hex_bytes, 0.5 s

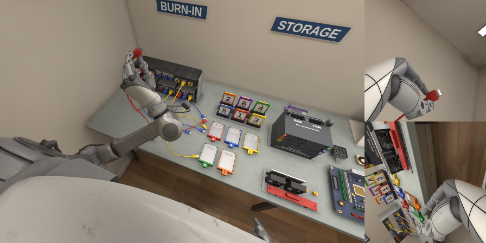R 274 667 9, -43 -32 85, 22 87 44, 9, tips 16 33 135, 16 68 135, 7 47 80, -11 44 71. L -137 256 407, -20 -36 91, 63 66 40, 6, tips 16 -35 134, 17 -65 135, 7 -48 68, -11 -47 60. Base. Head 22 55. Camera 756, 0 82 57, 100 0 0

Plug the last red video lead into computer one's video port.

7F77F9803800800800EAC8008008008008008008008008008008008003559C49F641173194CFFF80E7707A481A8837A4800800800800800800800800800800800
